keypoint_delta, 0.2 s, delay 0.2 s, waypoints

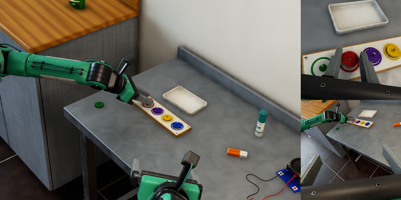R 53 759 745, -5 37 93, 98 20 -3, 110. L 25 1054 1383, 76 60 25, 30 1 -95, 31. Camera 1093, 2 61 79, 100 -3 0

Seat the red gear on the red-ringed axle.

R500500500501500500501500500 L500508500497501509503501492
